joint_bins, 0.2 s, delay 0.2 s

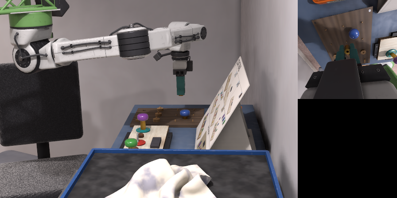R joints 58 98 -93 84 -82 87 -116, 843 -126 113, 1 0 -100, -62 -79 0, 17. Torso joints 354. Base. Camera -185 -1632 572, 49 83 -26, 86 -51 -3

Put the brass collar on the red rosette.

154 129 130 151 128 127 125 0 128 128 128 128
